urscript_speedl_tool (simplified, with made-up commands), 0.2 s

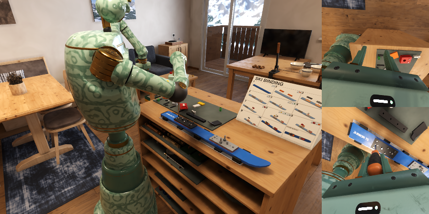R 86 449 1074, 0 100 1, 99 0 -17, 29. L -153 470 1503, 0 100 0, 88 0 47, 50. Base. Camera 653, -2 44 90, 100 4 0

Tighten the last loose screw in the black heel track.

right: speedl(in_tool([0.000, -0.005, 0.006, 0.00, 0.00, -0.22]), a=5)
right: rq_move(207)
left: speedl(in_tool([0.000, 0.000, 0.000, 0.00, 0.00, 0.00]), a=5)
left: rq_move(138)
set_base([0.000, 0.000, 0.00])
